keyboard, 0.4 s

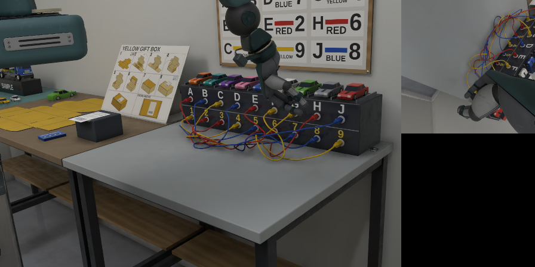R 209 236 963, 71 59 -39, -14 66 74, 11, tips 15 28 124, 15 66 126, 6 43 74. Base. Camera 407, -2 28 96, 100 7 0

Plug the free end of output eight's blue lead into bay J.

esc
